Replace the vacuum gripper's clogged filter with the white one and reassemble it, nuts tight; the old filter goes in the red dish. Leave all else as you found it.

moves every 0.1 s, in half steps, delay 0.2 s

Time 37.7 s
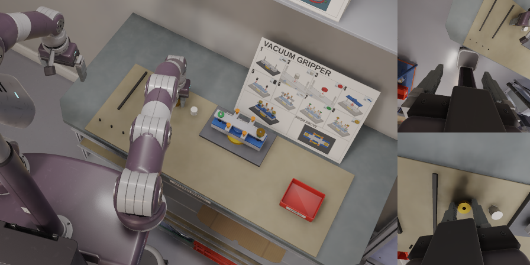C562 R493904494500600500599500486041e486802440 L415818464500600500597500475094e394720411

R501492496500504500500
R501466498500528500500
R501434498500554500500
R502410497500576500500
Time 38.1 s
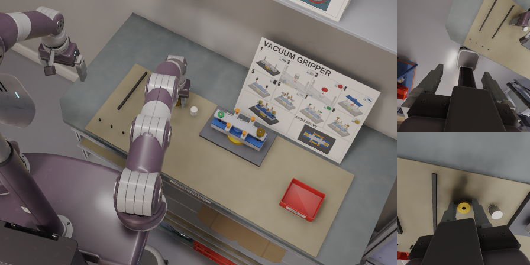C562 R493899494500600500596500471041e486799441 L415818464500600500597500475094e393719411

R505398494500592500500
R520402485500604500500
R538416474499610502500
R560440463499612502500
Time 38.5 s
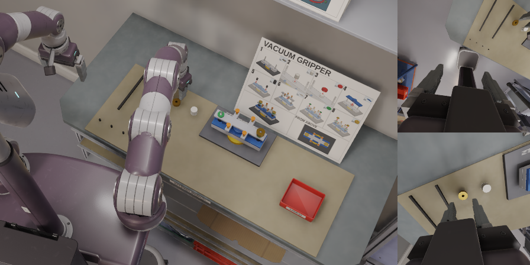C562 R495880492500600501561500421041e487778439 L415818464500600500597500475094e394719411

R579464453497610500500
R588482447498602499500
R590494444500596500500
R592498443500594500500
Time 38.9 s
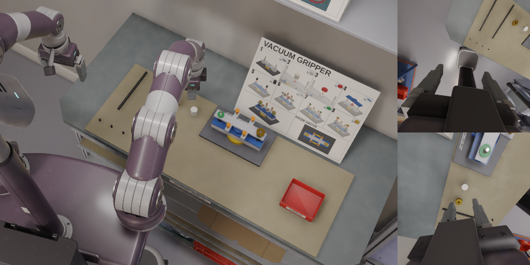C562 R514871482500600500473500404041e497767434 L415818464500600500597500475094e394719411

R590498444498594499500
R590498444498594499500
R593498444498592499500
R593498444498592499500
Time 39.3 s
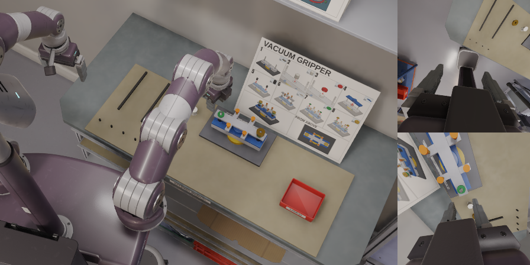C562 R532871471499600500421500439041e510765427 L415818464500600500597500475094e394719411

R590498444500592497500
R590500444500584497500
R588504447500574497500
R572510455498580499500
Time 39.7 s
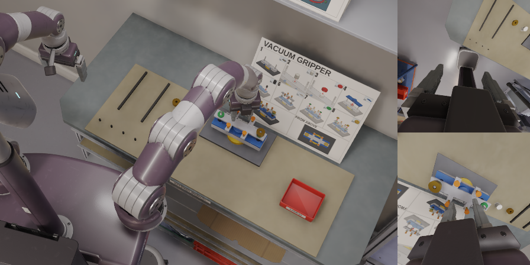C562 R553872459499600500400499503041e522766420 L415818464500600500597500475094e393719411

R551516469498582499500
R525510484500552497500
R507502495500518497500
hold
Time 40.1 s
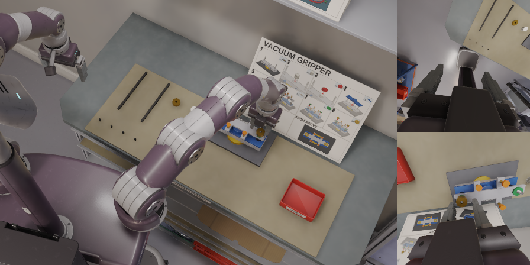C562 R565875452500600500416500554041e529771416 L416818464500600500597500475094e394719411

hold
hold
hold
R497512498
R497526498
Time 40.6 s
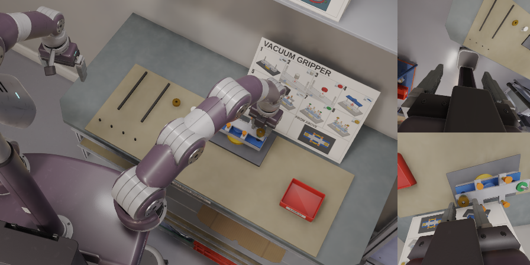C562 R565875452500600500416500554041e529771416 L415818464500600500597500475094e394719411

R496526499
R497516500
R498506499
R497500498
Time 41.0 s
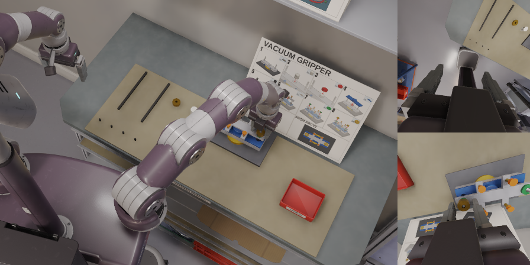C562 R565880452500600500416500554041e529775416 L415818464500600500597500475094e394719411

hold
R497496498500500500474
hold
hold
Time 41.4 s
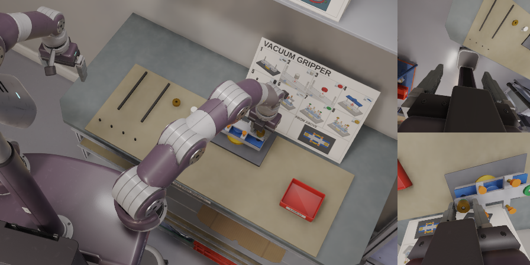C562 R565880452500600500416500554040e529775416 L415818464500600500597500475094e394719411

hold
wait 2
R498498499502450501500
R498498499502400501500
R498498499502384501500
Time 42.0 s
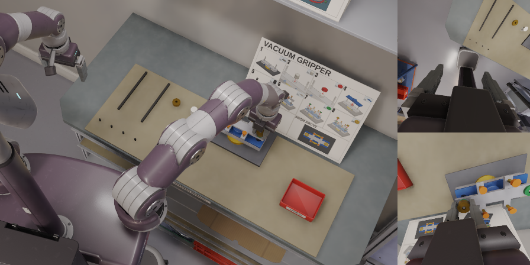C562 R565880452500600500408500540029e529775416 L415818464500600500597500475094e394719411

R498498499502384501500
R498498499502384501500
R500498500499384502500
R500498500499384502500
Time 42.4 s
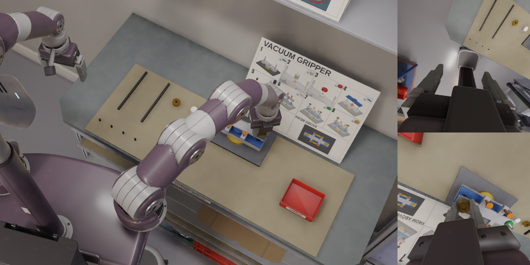C562 R565880452500600500412500453029e529775416 L415818464500600500597500475094e394720412

R500498500499384502500
R500498500499386502500
R500498500499386502500
R500498500500384500500
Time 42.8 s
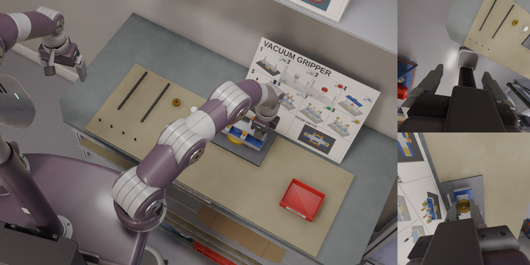C562 R565880452500600500481500402029e529776416 L415818464500600500597500475094e394720412

R500498500500384500500
R502496501500384500500
R502496501500384500500
R502496501500384500500
